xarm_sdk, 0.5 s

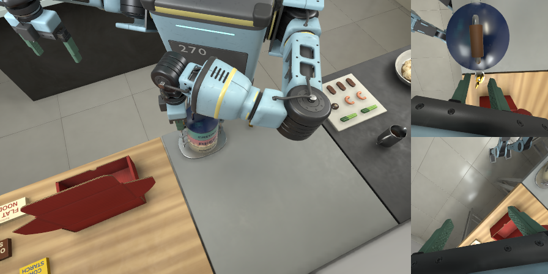R 310 -379 339, 0 0 -100, 0 100 0, 110. L 351 -28 190, 0 0 -100, 93 37 0, 35. Base. Camera 719 149 817, -46 -12 -88, -24 97 -1
right.set_servo_cartesian([309.7, -379.3, 339.3, 179.7, 0.2, -179.9])
right.set_gripper_position(850)
left.set_servo_cartesian([351.3, -28.1, 190.0, -179.8, 0.0, 111.5])
left.set_gripper_position(272)
base.move(0.0, 0.0, 0.0)

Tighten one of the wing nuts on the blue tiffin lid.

right.set_servo_cartesian([309.6, -379.6, 339.4, 179.7, 0.2, -179.9])
left.set_servo_cartesian([351.5, -28.4, 189.8, -179.9, 0.0, 178.2])
base.move(0.0, -0.1, 0.0)
